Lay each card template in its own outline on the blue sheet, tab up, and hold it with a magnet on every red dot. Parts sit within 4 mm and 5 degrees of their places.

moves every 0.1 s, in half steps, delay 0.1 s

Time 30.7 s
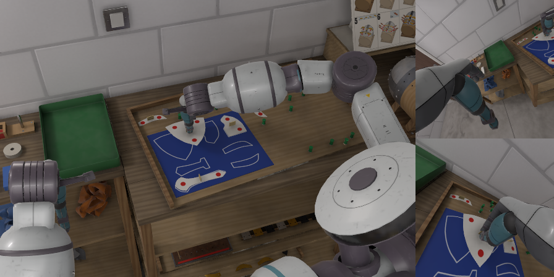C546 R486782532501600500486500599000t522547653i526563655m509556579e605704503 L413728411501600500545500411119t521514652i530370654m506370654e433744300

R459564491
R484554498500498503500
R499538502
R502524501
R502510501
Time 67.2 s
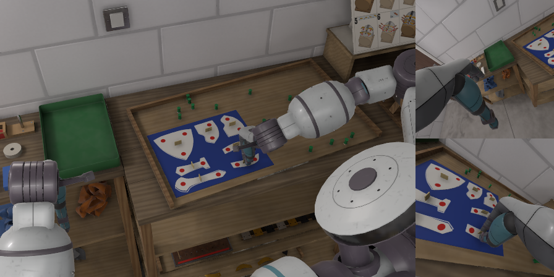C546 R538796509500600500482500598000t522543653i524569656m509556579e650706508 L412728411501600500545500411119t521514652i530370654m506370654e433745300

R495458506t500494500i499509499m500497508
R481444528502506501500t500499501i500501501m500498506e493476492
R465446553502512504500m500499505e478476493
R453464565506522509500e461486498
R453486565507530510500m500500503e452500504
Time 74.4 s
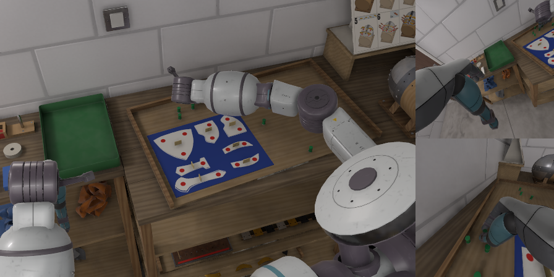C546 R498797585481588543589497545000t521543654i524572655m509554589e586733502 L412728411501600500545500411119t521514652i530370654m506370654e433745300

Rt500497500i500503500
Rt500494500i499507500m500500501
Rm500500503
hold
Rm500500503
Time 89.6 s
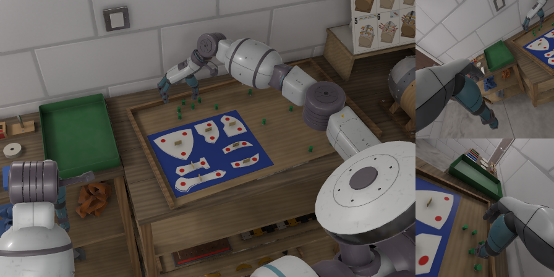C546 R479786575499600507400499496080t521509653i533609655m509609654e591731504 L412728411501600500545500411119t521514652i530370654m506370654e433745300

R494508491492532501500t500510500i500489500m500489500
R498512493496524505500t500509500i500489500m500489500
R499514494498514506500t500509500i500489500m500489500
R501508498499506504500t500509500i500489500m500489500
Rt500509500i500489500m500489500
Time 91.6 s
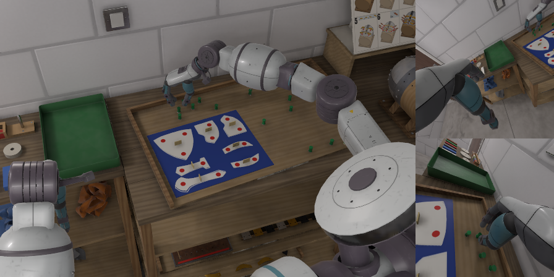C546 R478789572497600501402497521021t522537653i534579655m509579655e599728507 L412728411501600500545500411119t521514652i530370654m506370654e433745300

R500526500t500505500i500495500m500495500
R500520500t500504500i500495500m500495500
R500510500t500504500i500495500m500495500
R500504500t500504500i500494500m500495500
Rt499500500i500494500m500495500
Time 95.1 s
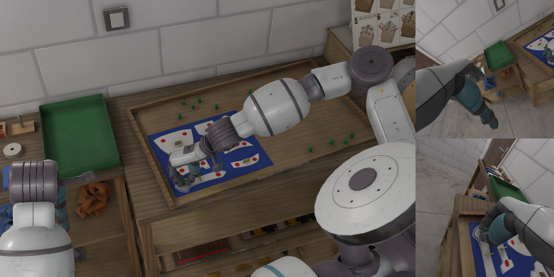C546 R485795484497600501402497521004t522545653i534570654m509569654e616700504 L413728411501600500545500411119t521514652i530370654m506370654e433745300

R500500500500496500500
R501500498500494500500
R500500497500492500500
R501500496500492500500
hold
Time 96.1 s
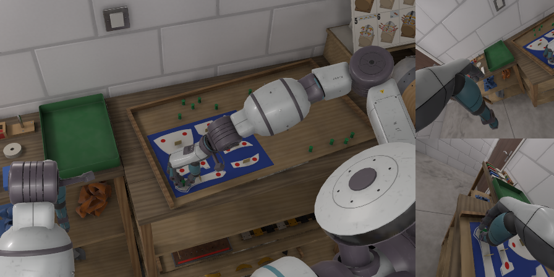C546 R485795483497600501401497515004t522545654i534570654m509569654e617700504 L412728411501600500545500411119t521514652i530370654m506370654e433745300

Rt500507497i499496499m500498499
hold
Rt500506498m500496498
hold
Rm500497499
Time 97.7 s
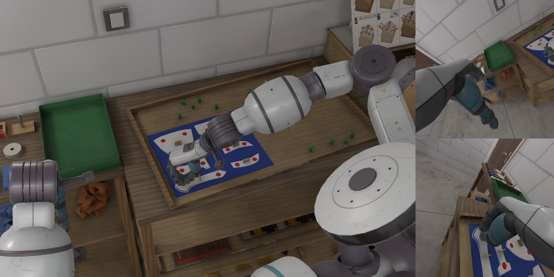C546 R485792483497600501401497515001t522548652i534568654m509569654e618699504 L412728411501600500545500411119t521514652i530370654m506370654e433745300

hold
R499482502t500503499i499498499m500498499e504486495
R499462504500502500500t500502500e510476493
R500452517500510500500t500501500i500499500m500499500e510472490
R499458532500518500500t500501500
R495474544500526500500e501496498
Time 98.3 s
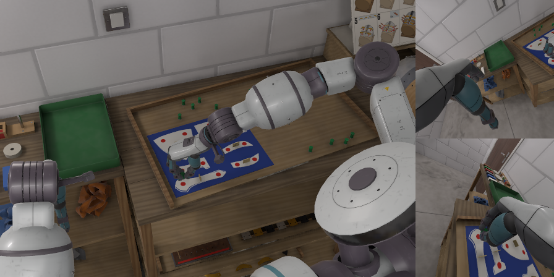C546 R485786484497600501402497518001t522547652i533568654m509568654e619695503 L412728411501600500545500411119t521514652i530370654m506370654e433745300

R492490547500532500500e500516507
R495508546500536500500e492518507
R497522540502536501500
R495536529502528501500t500501500
R497546518503520500500
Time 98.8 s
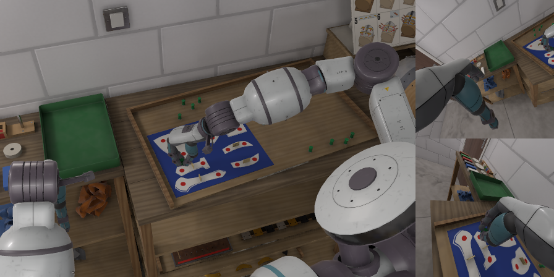C546 R484784496497600501411497545001t522547653i534568654m509569654e618697503 L412728411501600500545500411119t521514652i530370654m506370654e433745300

R500544510e483514502
R500532503t500501500
R500514500500500500500
R501506498
hold
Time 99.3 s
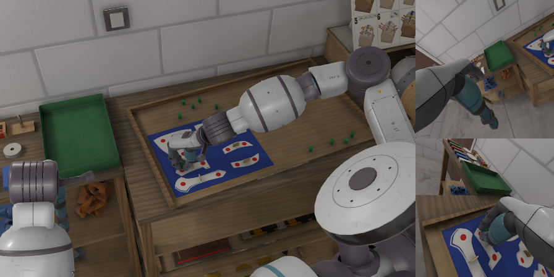C546 R484793498498600502415497553002t522546653i534568654m509569654e615701504 L412728411501600500545500411119t521514652i530370654m506370654e433745300

hold
hold
R498510499
R500518497
R501516498
hold
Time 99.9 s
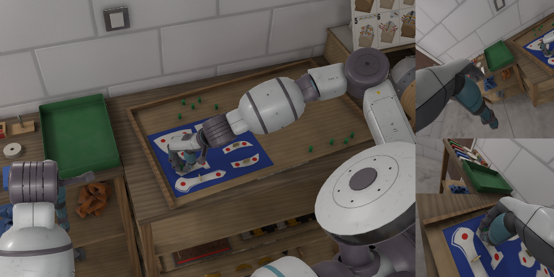C546 R484796498498600502415497553002t522547653i534568654m509569654e614702504 L412728411501600500545500411119t521514652i530370654m506370654e433745300

hold
hold
hold
R499500502
R498500503t501501500
R498500503
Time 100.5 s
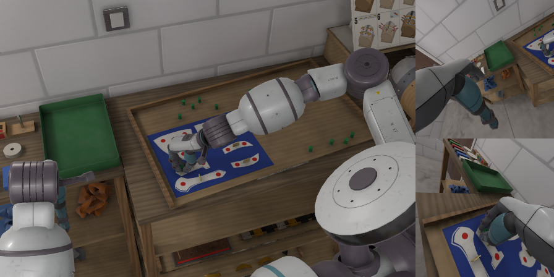C546 R484796498498600502415497553002t522546653i534568654m509569654e614703505 L412728411501600500545500411119t521514652i530370654m506370654e433745300

hold
hold
Rt499501500
hold
hold
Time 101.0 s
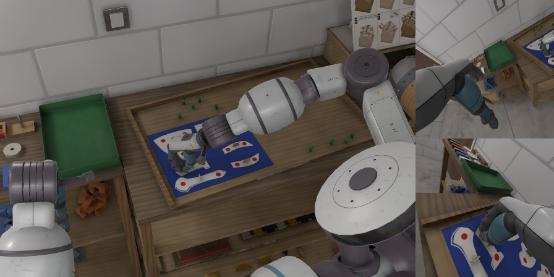C546 R483796499498600502415497553002t522546653i534568654m509568654e614703505 L412728411501600500545500411119t521514652i530370654m506370654e433745300

Rt500501500
Rt501500500i500501500
Rt501499500m500501500
Ri500501500
Rt500498500i500501500m500502500
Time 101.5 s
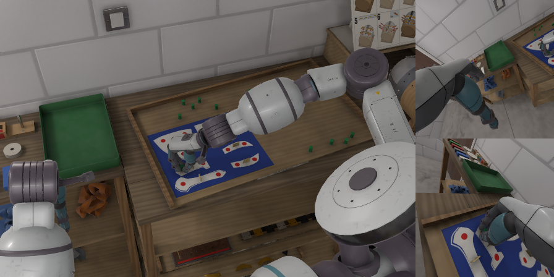C546 R483796499498600502415497553003t522546654i534569654m509569654e614703505 L412728411501600500545500411119t521514652i530370654m506370654e433745300

Rt500499500i500501500
hold
Ri500501500m500501500
Rt499500500
hold
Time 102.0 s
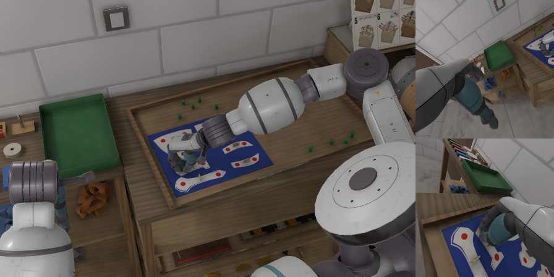C546 R483796499498600502415497553006t522545654i534570654m509571654e614703505 L412728411501600500545500411119t521514652i530370654m506370654e433745300

hold
Rt499492500i498507500
hold
Ri498507500
Ri497507500
Ri498507500
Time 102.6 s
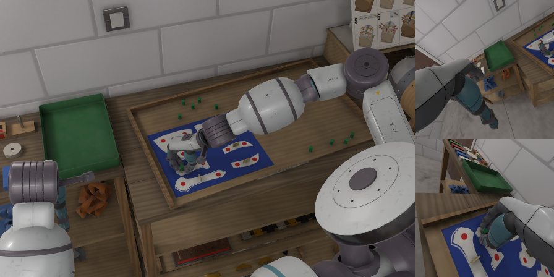C546 R483796499498600502415497553016t520537654i532577654m509571654e614703505 L412728411501600500545500411119t521514652i530370654m506370654e433745300

Ri499508500
Ri500509500
Ri500509500
hold
hold
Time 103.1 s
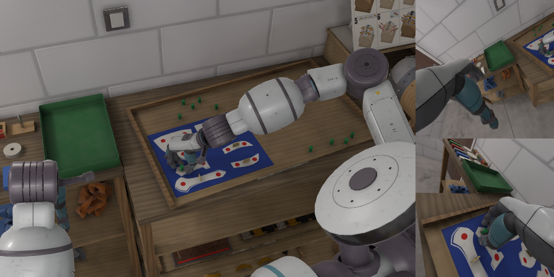C546 R483796499498600502415497553024t521537654i530590654m509571654e614703505 L412728411501600500545500411119t521514652i530370654m506370654e433745300

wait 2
R500498500
R500490500
R500482500
R500472500e505480494
R500466500e506476492
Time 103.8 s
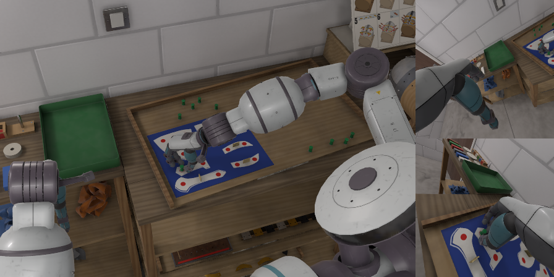C546 R484794499498600502415497553025t521537654i530593654m509571654e615702504 L412728411501600500545500411119t521514652i530370654m506370654e433745300

R500476500
R500490500
hold
hold
R500496500t501500500i504500500m500508500
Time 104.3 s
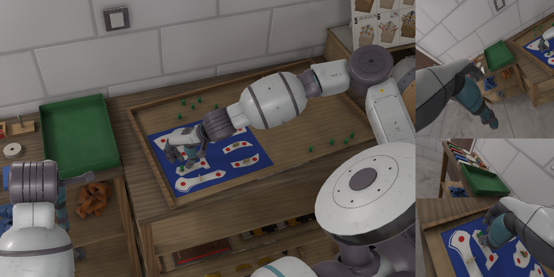C546 R484789499498600502415497553025t521537654i530593654m509571654e615699503 L412728411501600500545500411119t521514652i530370654m506370654e433745300

R500490500i504496500
Ri503493500
Ri500490500
R500500500i500490500
Rt500504499i500501500m500498500
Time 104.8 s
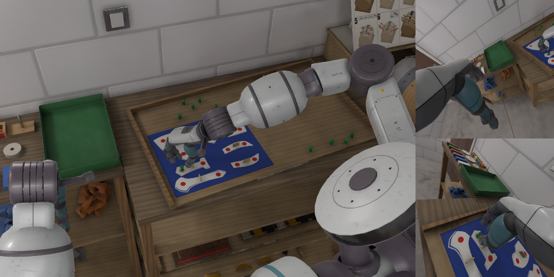C546 R484788499498600502415497553026t521537653i534586654m509579654e616698503 L413728411501600500545500411119t521514652i530370654m506370654e433745300

Rt500500499i500499500m500501500
Rt500499500i500497500m500501500
Rt500501500i500497500m500499500
Rt501507499i500497499m500497499
R501498498t500499500i500498500m500501500
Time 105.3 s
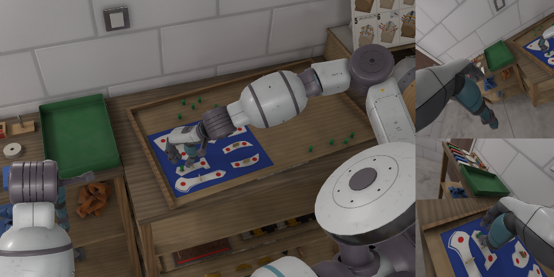C546 R484788499498600502415497553022t521537653i534581655m509579654e616698503 L412728411501600500545500411119t521514652i530370654m506370654e433745300

R506486495m500502500
R514476491
R529478482
R541488476e534482498
R530494483e527484498
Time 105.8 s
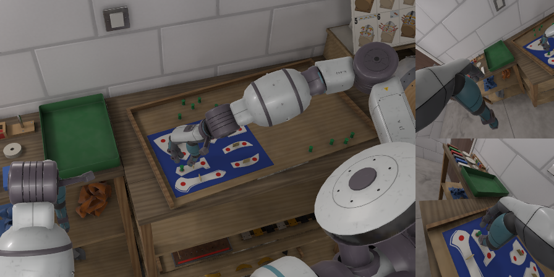C546 R487784497498600502415497553022t521537653i534579655m509580654e619696503 L412728411501600500545500411119t521514652i530370654m506370654e433745300

hold
hold
hold
hold
Ri500501500
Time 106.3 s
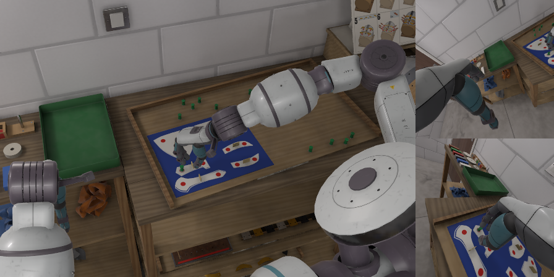C546 R490784494497600502415497553022t521537653i534579655m509580654e622694503 L412728411501600500545500411119t521514652i530370654m506370654e433745300

Rt500495501i499508502m500496497
Rt499480503i497524503m498482483
Rt500465502i494538501m498475462
Rt501461499i492537498m500483452
Rt501472497i493524496m501493459
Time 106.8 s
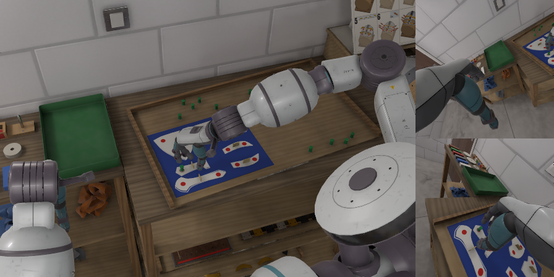C546 R490784494498600502415497553044t520518656i531603658m507561635e622694503 L412728411501600500545500411119t521514652i530370654m506370654e433745300

Rt501482496i494513496m501500479
Rm501500491
hold
Rt500502501i499498501
R505502496498488499500t499508502i499490502
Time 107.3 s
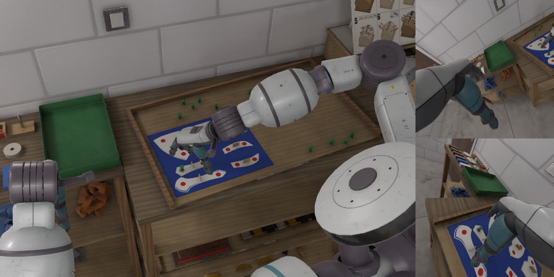C546 R490784494498600502415497553085t522487652i522629653m509555593e622694503 L412728411501600500545500411119t521514652i530370654m506370654e433745300

R513504492496468495500t499512501i499486502
R519506492498452493500t500512500i500491500
R520508490498442496500i500494499e535532517
R520510487498438499500i500494499e537544521
R517508488499438502500t500502499i500491500e530558523
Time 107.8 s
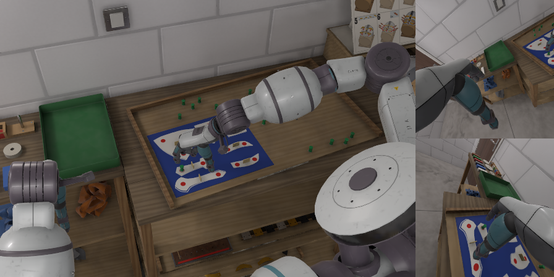C546 R494785492501600501403501525063t522502655i521615655m509555593e628699505 L413728411501600500545500411119t521514652i530370654m506370654e433745300

R514512491499448502500t500506500i500489500e523564523
R513514492497464500500t500509500i500489500e515550516
R508512496497482500500t500511500i500489500
Rt500511500i501490500
Rt500511500i501489500
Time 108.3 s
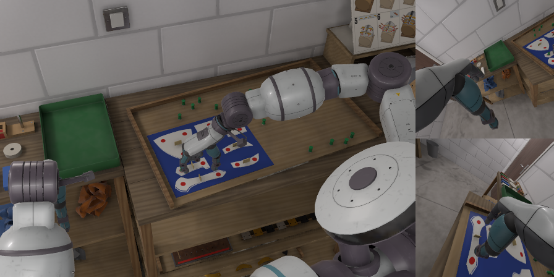C546 R497788490500600500401500486046t522510653i521598655m509555593e633710510 L412728411501600500545500411119t521514652i530370654m506370654e433745300

Rt500510500i501489500
Rt500510500i501489500
Rt500510500i501495500
Rt500510500i501495500
Rt500510500
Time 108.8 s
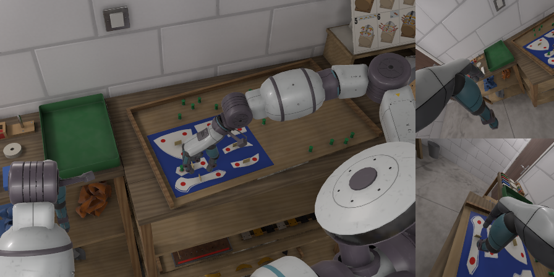C546 R497788490500600500401500486022t521526653i523583655m509555593e633711510 L412728411501600500545500411119t521514652i530370654m506370654e433745300

Rt500502499i500494499m500500499
Rt501510497i502486496m500500496
Rt500502500i499500500m499500500
Rt500502500i500501500m500500501
Rt500508499i500495499m500500499
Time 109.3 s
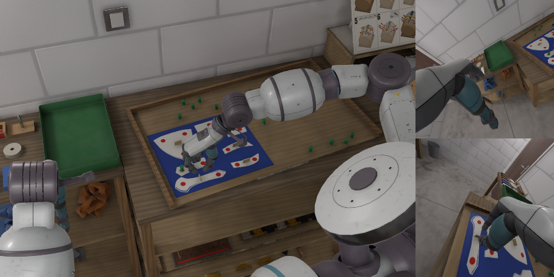C546 R497788490500600500401500486005t522538652i524572653m509555591e633711510 L412728411501600500545500411119t521514652i530370654m506370654e433745300

Rt499500501i499503501m500500501
Rt500503500i500499500m500499500
Rt500496501i499507502m500500502
hold
hold
